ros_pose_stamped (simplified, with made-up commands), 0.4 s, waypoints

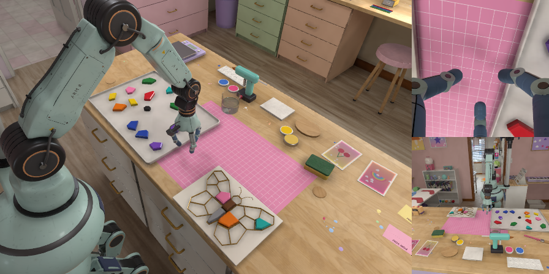R 439 -25 60, -4 -8 -100, 34 94 -9, 55, tips 0 -36 147, 31 18 146, -31 18 146. Base. Camera -37 -645 891, 47 52 -71, 75 -66 2
pose: {position: {x: 0.4387, y: -0.0255, z: 0.0602}, orientation: {x: -0.173, y: -0.984, z: 0.042, w: 0.014}}
gripper: {position: 0.0554}
thumb: {thumb_x: 0.0000, thumb_y: -0.0357, thumb_z: 0.1465}
index: {index_x: 0.0307, index_y: 0.0178, index_z: 0.1465}
middle: {middle_x: -0.0313, middle_y: 0.0177, middle_z: 0.1465}
base: {forward: 0.0000, left: 0.0000, turn_left: 0.000}

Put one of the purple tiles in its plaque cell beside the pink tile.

pose: {position: {x: 0.4636, y: 0.0690, z: 0.0510}, orientation: {x: 0.172, y: -0.985, z: 0.013, w: 0.002}}
gripper: {position: 0.0550}
thumb: {thumb_x: 0.0000, thumb_y: -0.0358, thumb_z: 0.1465}
index: {index_x: 0.0302, index_y: 0.0173, index_z: 0.1464}
middle: {middle_x: -0.0314, middle_y: 0.0182, middle_z: 0.1465}
base: {forward: 0.0000, left: -0.0002, turn_left: 0.000}
